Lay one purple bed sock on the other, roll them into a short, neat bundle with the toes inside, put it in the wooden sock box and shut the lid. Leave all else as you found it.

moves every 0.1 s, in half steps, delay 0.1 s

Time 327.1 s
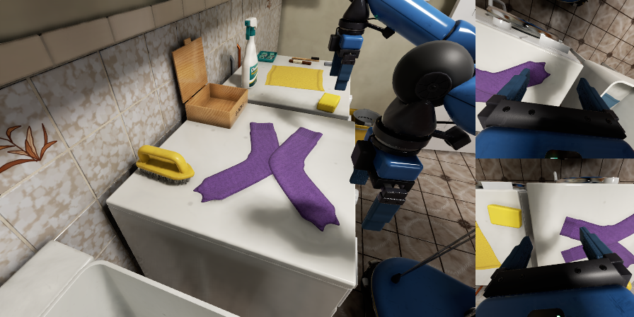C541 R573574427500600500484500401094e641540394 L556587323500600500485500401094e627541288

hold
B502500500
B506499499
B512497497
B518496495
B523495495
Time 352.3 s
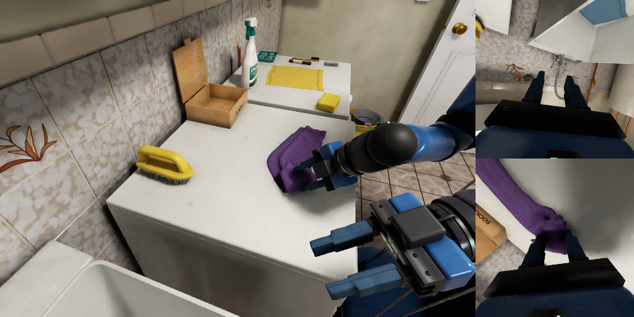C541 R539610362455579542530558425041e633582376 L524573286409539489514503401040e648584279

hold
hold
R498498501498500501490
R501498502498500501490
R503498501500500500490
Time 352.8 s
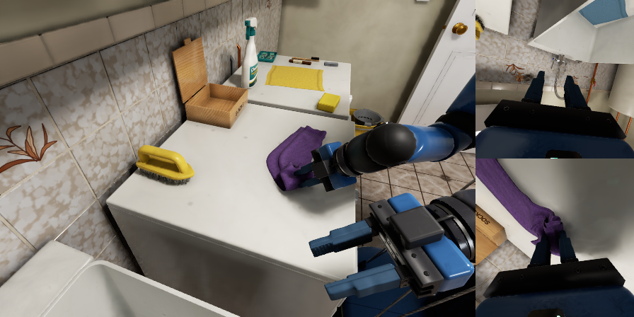C541 R539610362455579542530558424021e633582376 L524573286409539489514503401040e648584279

R502500499500500500490
R499500498500500500494
R500500500500500500494
R500500500500500500494
R500500500
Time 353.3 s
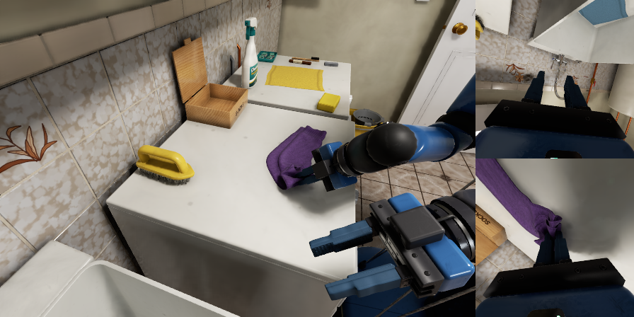C541 R539610362455579542530558424008e633582376 L524573286409539489514503401040e648584279

R501494502494504497500
R505484509478512493500
R506476520462522488500
R506470533447530485500
R504468546439534487500
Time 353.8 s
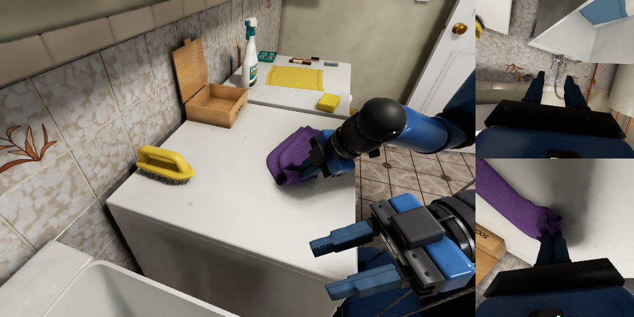C541 R540606365465589529523538411008e631582377 L524573286409539489514503401040e648584279

R502474555437536493500
R501484561436534495500
R499496562436532500500
R497508558437534504500
R500520550437536509500
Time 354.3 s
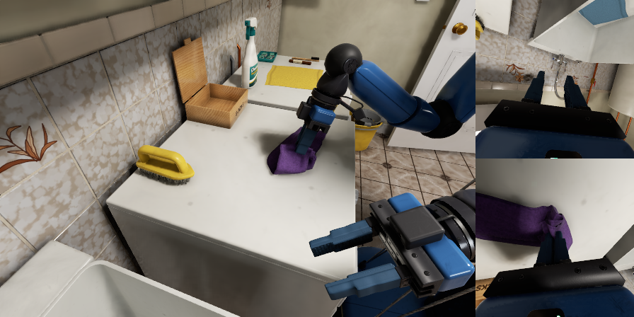C541 R540602381471594481492478403007e628582388 L524573286409539489514503401040e648584279

R499524541440534511500
R501522527450528513500
R500516513464520510500
R500510504482510505500
hold
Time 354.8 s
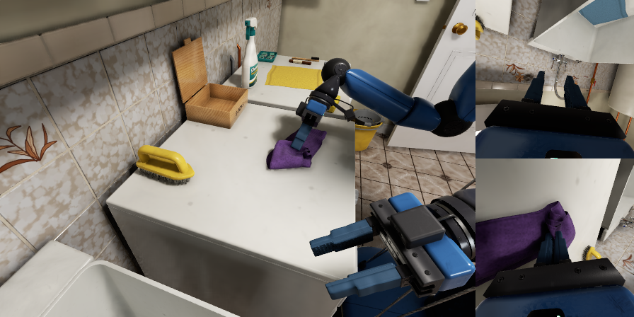C541 R540607390455574451474436428007e639584393 L524573286409539489514503401040e648584279

hold
hold
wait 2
R500500500500500500539
hold
hold
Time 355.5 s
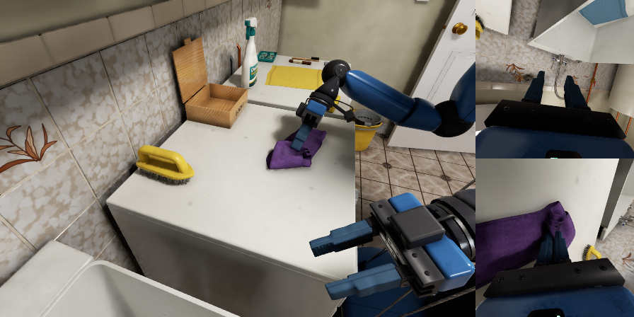C541 R540608389454574451474436428007e640584393 L524573286409539489514503401040e648584279

hold
hold
hold
R502498504
R506492515
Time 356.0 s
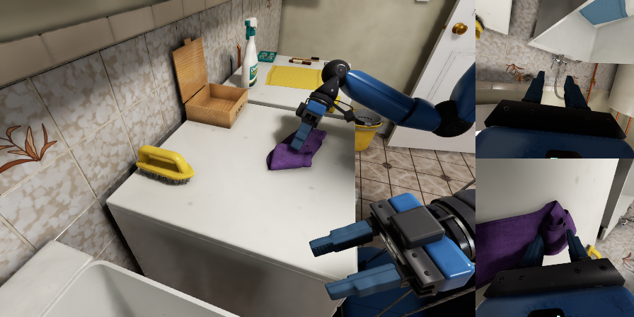C541 R540608389454574451474436428046e640584393 L524573286409539489514503401040e648584279

R509484525506500499500
R511470528520500496500
R508460523536500492500
R501460506551498489500
R495466487559494487500
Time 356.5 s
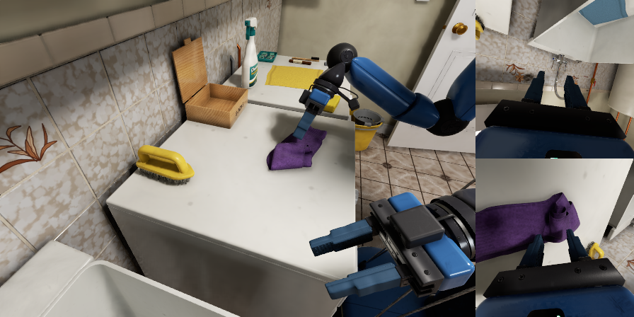C541 R542601396457584467472453416046e638584393 L524573286409539489514503401040e648584279

R492476472562486489500
R489486463563480491500
R488494456562474492500
R486502453561470490500
R486510453562470489500
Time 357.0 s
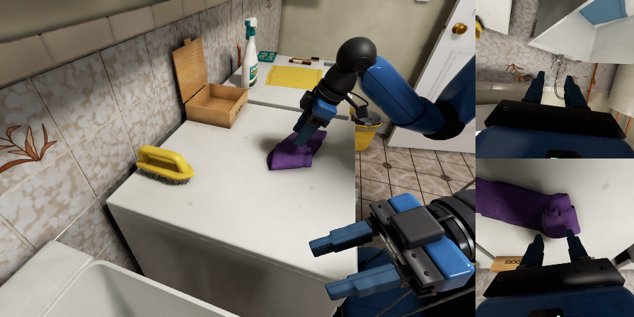C541 R539596386466593515487511401046e628582386 L524573286409539489514503401040e648584279

R487520455559474491500
R495540464548482492500
R499554480535492493500
R498550501522498495500
R499536514514500497500
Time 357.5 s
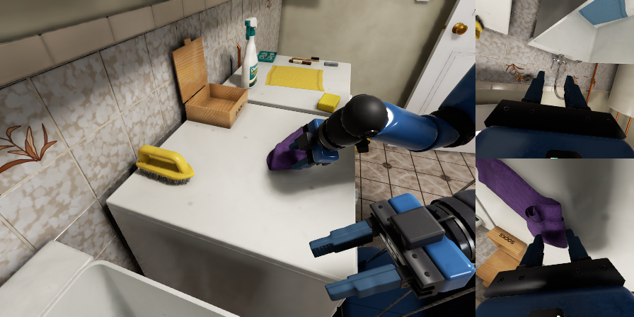C541 R537606377469581550506554416046e627581377 L524573286409539489514503401040e648584279

R500520521
R499508519
R500504513
hold
hold
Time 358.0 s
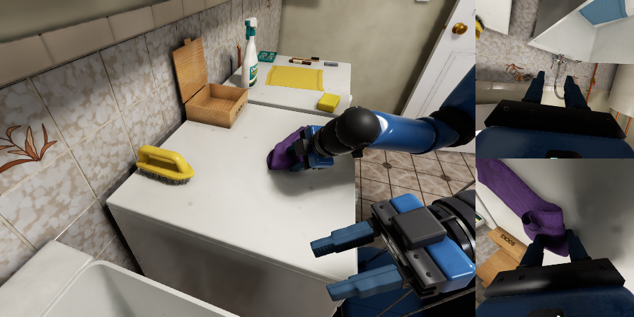C541 R537609380469579553507557418046e628581377 L524573286409539489514503401040e648584279

hold
R500504504500500500490
R500504504500500500490
R498502505503500501490
R498502505503500501490
R500500500500500500490
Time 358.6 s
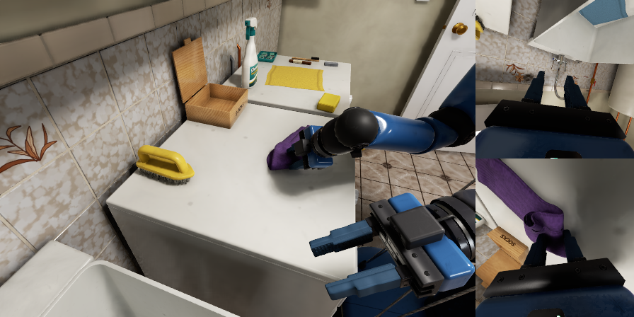C541 R537610381469579553507558419036e628581377 L524573286409539489514503401040e648584279

R502498499500500500490
R502498499500500500490
R500500500500500500490
R500500500500500500490
R500498500500500500490
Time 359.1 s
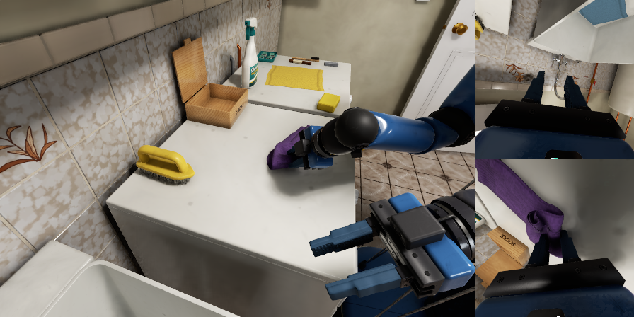C541 R537610381469579553507558419026e628581377 L524573286409539489514503401040e648584279

R500498500500500500490
R500500500500500500492
R500500500500500500492
R500500500500500500493
hold
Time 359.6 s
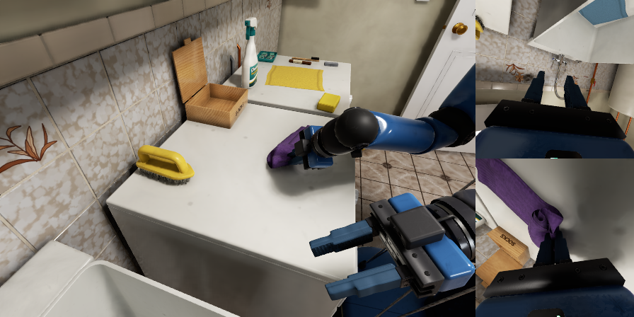C541 R537610381469579553507558419008e628581377 L524573286409539489514503401040e648584279

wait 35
R504494503491506500500
R510484506478514501500
R518474513464522501500
R523468522452530503500
R524468532446534506500
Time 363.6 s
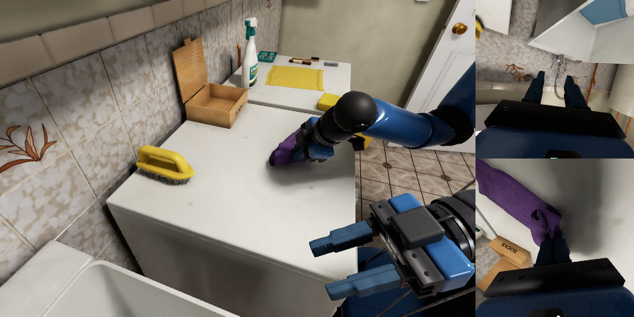C541 R539607382474586543498544410008e627581379 L524573286409539489514503401040e648584279

R523474540447534508500
R523480547448534512500
R522488550451534515500
R522498550450534517500
R521506548450534522500
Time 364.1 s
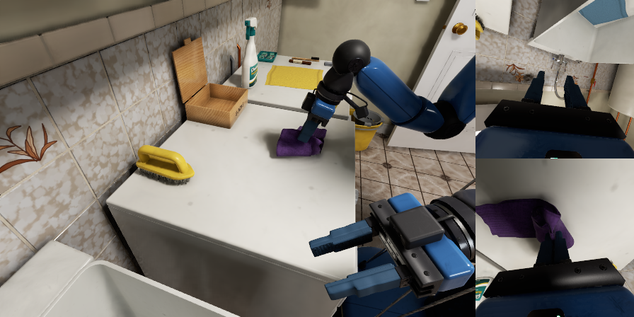C541 R545600394472596504466494406008e632583389 L524573286409539489514503401040e648584279

R519512544453534527500
R516520534455534531500
R511522526459532529500
R508520516468526524500
R505514509480518518500
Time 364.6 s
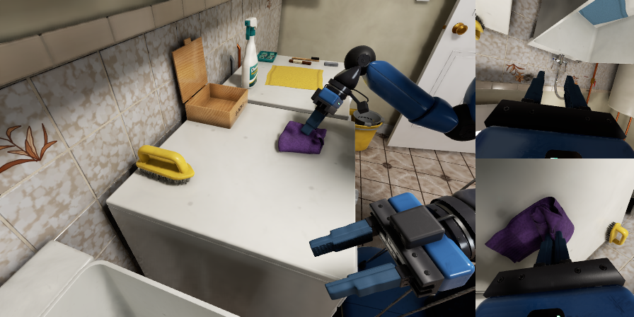C541 R550604405446581476447446435008e650585389 L524573286409539489514503401040e648584279

hold
hold
R498500501500500500500
hold
R500500500
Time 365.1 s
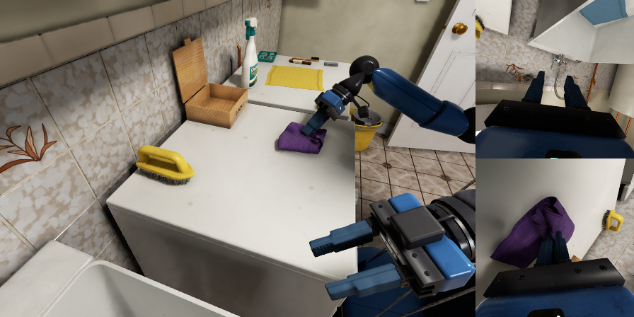C541 R551606406438574473447436445008e655585387 L524573286409539489514503401040e648584279

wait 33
R500500500500500500540
R500500500500500500540
R500500500500500500540
R500500500500500500540
R500500500500500500540
R500500500500500500528
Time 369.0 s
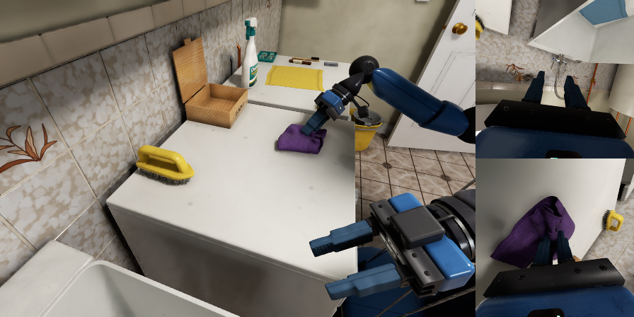C541 R551606406438574473447436444022e655585387 L524573286409539489514503401040e648584279

hold
hold
R505496504
R515490515
R520478521506500494500
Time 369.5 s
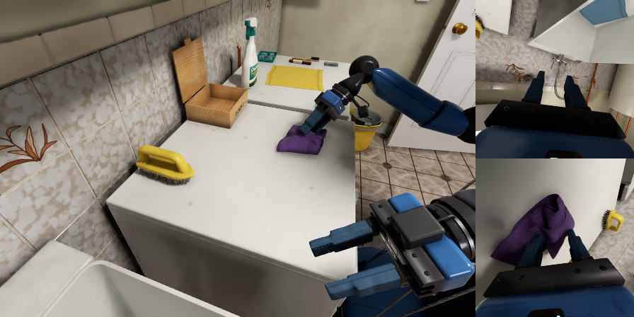C541 R551606406438574473447436444050e655585387 L524573286409539489514503401040e648584279

R521464523521502484500
R514458513536498474500
R499460498547494468500
R488468482556488470500
R482478471561478474500
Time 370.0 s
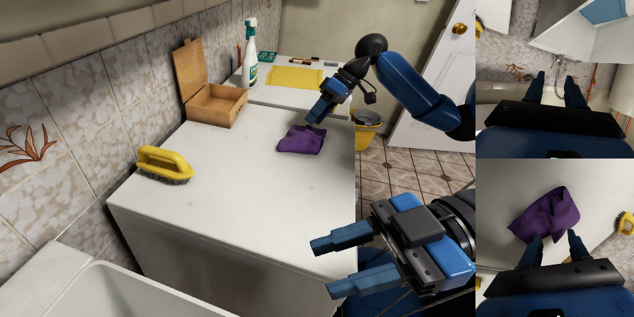C541 R555597410453588493439462430050e648585390 L524573286409539489514503401040e648584279

R480490463561470479500
R478498459561464483500
R478504459561462483500
R477514460561462483500
R478530464553470485500
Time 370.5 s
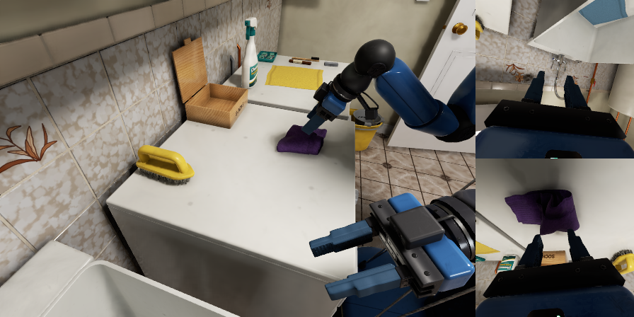C541 R549595400466587536462522410050e638584386 L524573286409539489514503401040e648584279

R485550472542482489500
R493556488530492493500
R501550506518498495500
R504534516508500498500
R507516521
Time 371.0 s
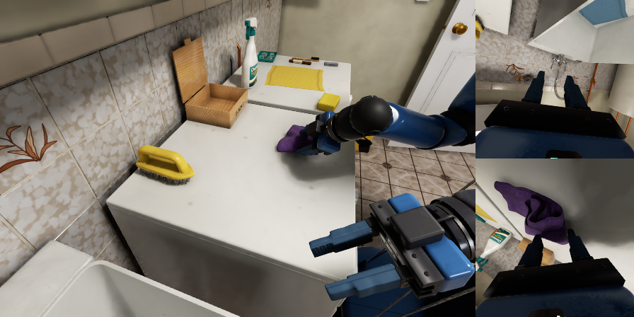C541 R546607394467573560480557420050e639584383 L524573286409539489514503401040e648584279

R507504517500500500500
hold
hold
hold
R500504504500500500460
R500504504500500500460
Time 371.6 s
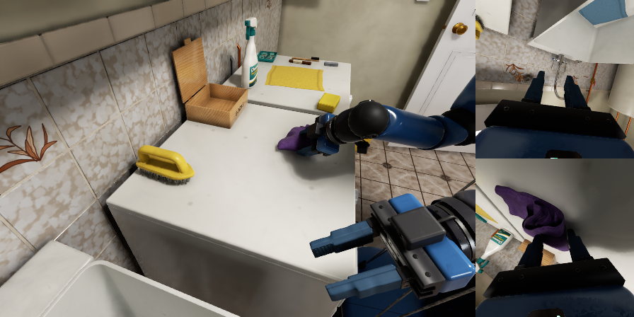C541 R547609397466572561480557421050e641584384 L524573286409539489514503401040e648584279

R500504504502500499460
hold
R499502503502500499460
R498498501500500500490
R500498500500500500491
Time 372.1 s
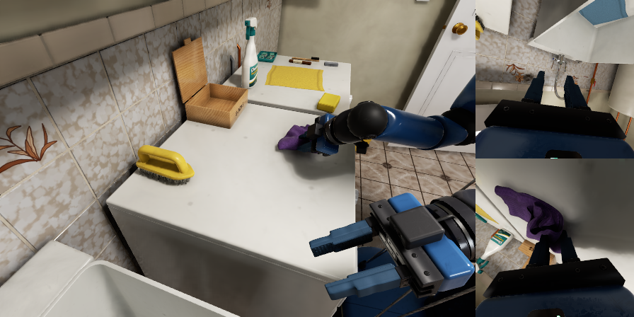C541 R547609398467572561480558421018e641585384 L524573286409539489514503401040e648584279

R502498499500500500495
R502498499496500502491
R506486506480504506490
R512472514464510510490
R520462528451514515495
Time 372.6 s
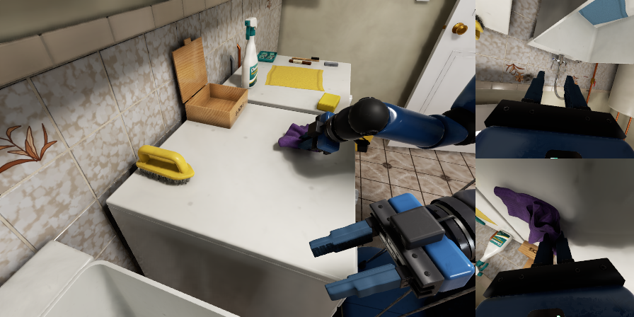C541 R547608398466575557478552418010e642585384 L524573286409539489514503401040e648584279

R526460540442518519494
R528466548443518521494
R529476555446516522494
R528488557449514523495
R528500557448514526500
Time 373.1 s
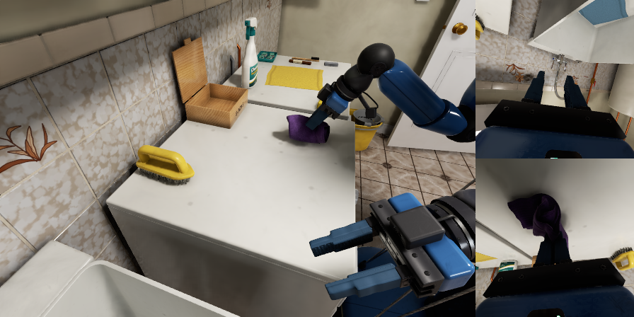C541 R554599410457588519460500408009e649585388 L524573286409539489514503401040e648584279

R527514554445516529500
R524524549443518533500
R519526535449518532500
R511524521461514525500
R505514509478508514500
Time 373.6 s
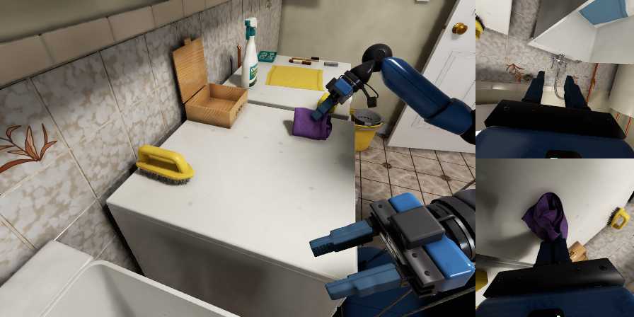C541 R561603423434573485455445429009e658585384 L524573286409539489514503401040e648584279

R499504503
hold
hold
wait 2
R500500500500500500540
R500500500500500500540
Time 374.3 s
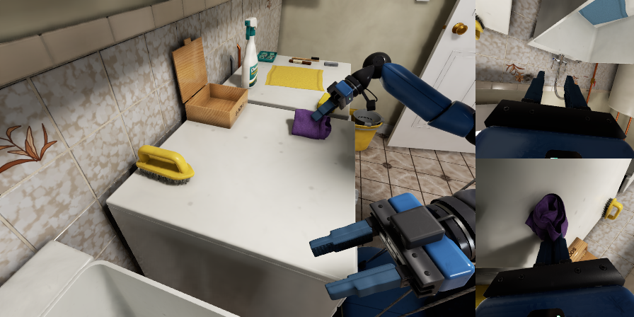C541 R561604425429568480457436437008e659585383 L524573286409539489514503401040e648584279

R500500500500500500540
R500500500498500501540
R500500500498500501540
R500500500500500500540
R500500500500500500540
R500498500500500500535
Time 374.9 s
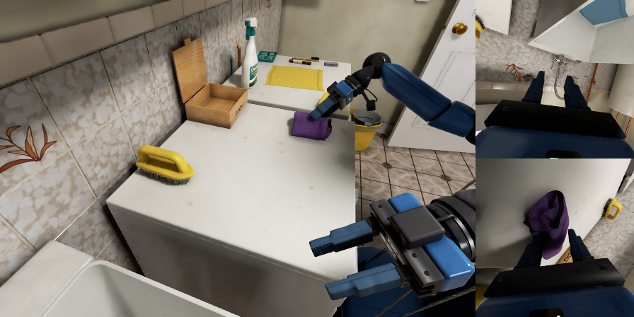C541 R561605425429568480457436437059e659585383 L524573286409539489514503401040e648584279

hold
hold
hold
R506496508
R514490518502500499500
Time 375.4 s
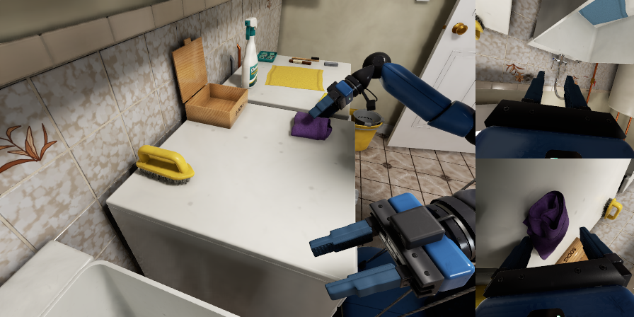C541 R561604425429568480457436437094e659585383 L524573286409539489514503401040e648584279

R518476525511500494500
R519466526522500486500
R511460512535500477500
R502460495546496471500
R496466475551486473500
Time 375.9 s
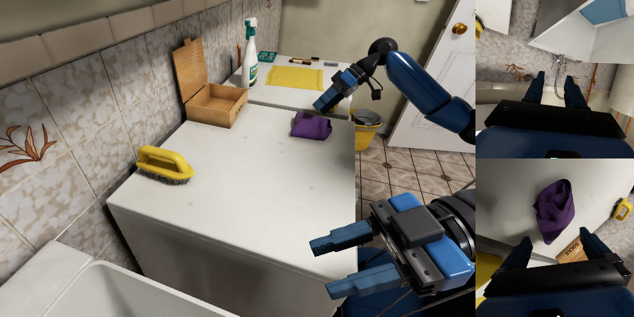C541 R565597430437577492451452427094e656585386 L524573286409539489514503401040e648584279

R496476459552476479500
R496486454545472487500
R498494458535474493500
R500498475521482498500
R500500491
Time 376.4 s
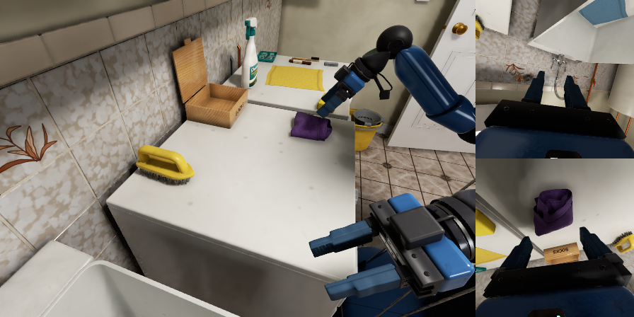C541 R564592420449584518463497407094e658585386 L524573286409539489514503401040e648584279

hold
hold
hold
hold
R490534503500504500500
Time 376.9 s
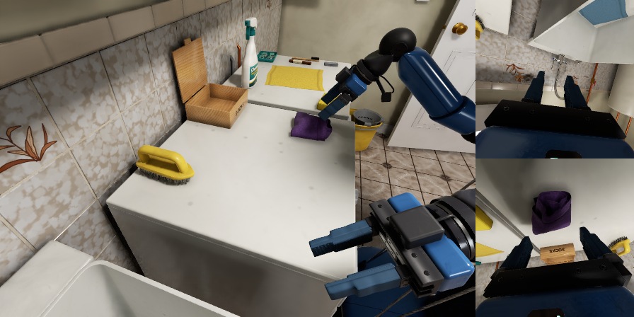C541 R564592419448583519466500406094e659585386 L524573286409539489514503401040e648584279

R480568504500506500500
R476576506500506500500
R476570506
R478556505500502500500
R482540505
